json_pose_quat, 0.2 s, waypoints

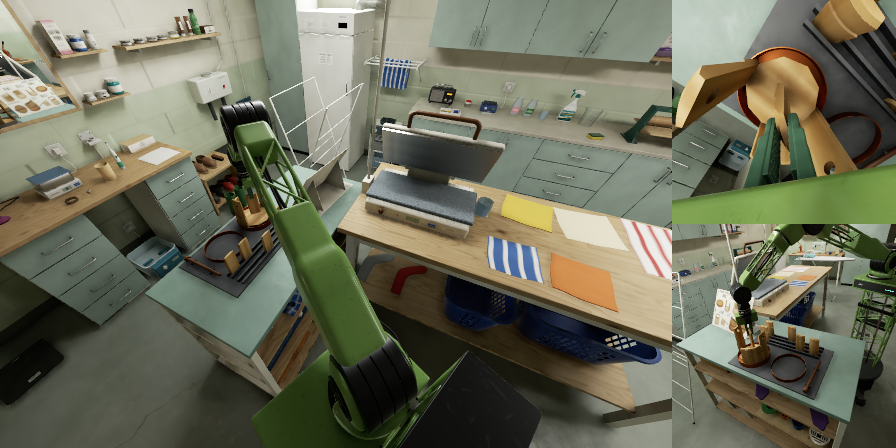R 1058 -191 162, -1 0 -100, -97 24 1, 12. Base. Camera 2 141 952, 54 -47 -70, -66 -75 0
{"arm": {"position": [1.058, -0.191, 0.162], "rotation": [0.002, 0.617, -0.787, -0.004], "gripper": 0.012}, "base": [0.000, 0.000, 0.000]}

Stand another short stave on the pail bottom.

{"arm": {"position": [1.108, -0.192, 0.162], "rotation": [0.001, 0.535, -0.845, 0.000], "gripper": 0.008}}
